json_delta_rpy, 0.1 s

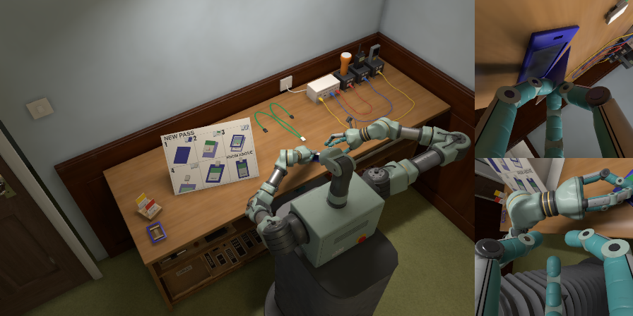R 364 -268 221, 52 66 -54, -34 -43 -84, 30, tips 0 -23 146, 20 12 146, -20 11 146. L 496 -286 45, 22 -81 -55, 97 10 23, 0, tips 0 6 146, 7 -5 146, -6 -3 146. Base. Camera -547 626 1569, 60 -29 -75, -50 -87 -7

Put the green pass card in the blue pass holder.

{"left": {"position": {"x": -0.5, "y": -1.1, "z": -0.7}}}
